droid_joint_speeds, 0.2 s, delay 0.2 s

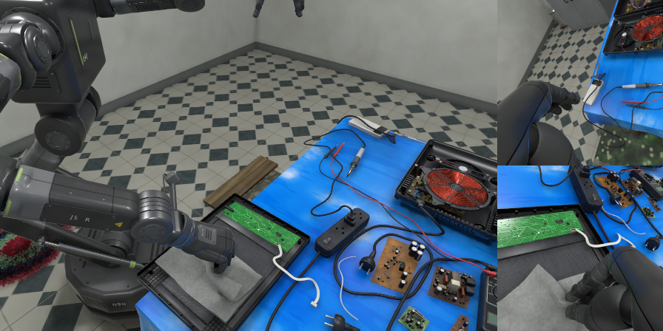R joints 6 87 -36 97 86 -21 15, 398 -474 59, -3 22 -98, 100 -6 -4, 0, tips 15 36 126, 23 51 126, 4 52 126, -12 47 122, -28 49 109. L joints 95 1 -49 66 40 -104 45, 600 -3 447, -1 0 -100, -100 0 1, 96, tips 15 12 123, 21 -106 124, 4 -106 125, -13 -107 122, -28 -104 102. Torso joints 266. Camera 428 -914 667, 8 77 -63, 99 -10 0

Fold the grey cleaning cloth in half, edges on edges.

[-0.12, -0.01, 0.14, -0.21, 0.90, -0.37, -1.33, 1.00, 0.000, 0.000, 0.000, 0.000, 0.000, 0.000, 0.000, 0.000, 0.000, 0.000, 0.000, 0.000, 0.000, 0.000, 0.000, 0.00, 0.00, 0.00, 0.00, 0.00, 0.00, 0.00, 0.00, 0.000, 0.000, 0.000, 0.000, 0.000, 0.000, 0.000, 0.000, 0.000, 0.000, 0.000, 0.000, 0.000, 0.000, 0.000, 0.000]
